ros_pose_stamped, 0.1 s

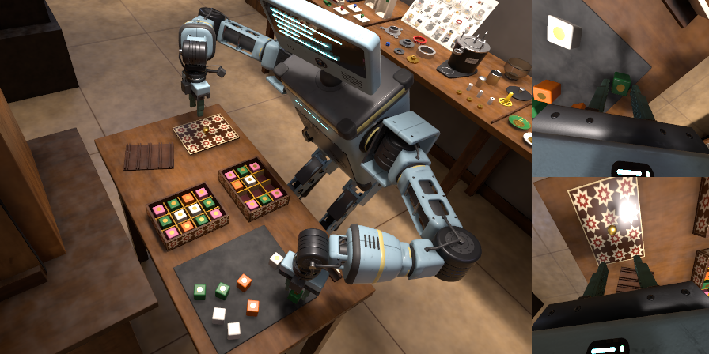R 413 -308 148, 1 0 -100, 3 100 0, 45. L 481 368 51, -1 -1 -100, -42 91 0, 37. Base. Camera 880 624 968, -45 -50 -74, -82 57 11
right_pose: {position: {x: 0.4129, y: -0.3079, z: 0.1483}, orientation: {x: 0.015, y: 1.000, z: 0.000, w: 0.003}}
right_gripper: {position: 0.0453}
left_pose: {position: {x: 0.4806, y: 0.3684, z: 0.0510}, orientation: {x: 0.216, y: -0.976, z: 0.002, w: 0.004}}
left_gripper: {position: 0.0374}
base: {forward: 0.0000, left: 0.0000, turn_left: 0.000}

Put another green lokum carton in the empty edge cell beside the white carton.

right_pose: {position: {x: 0.4128, y: -0.3080, z: 0.1481}, orientation: {x: 0.015, y: 1.000, z: 0.000, w: 0.002}}
left_pose: {position: {x: 0.4806, y: 0.3684, z: 0.0490}, orientation: {x: 0.216, y: -0.976, z: 0.002, w: 0.004}}
left_gripper: {position: 0.0344}
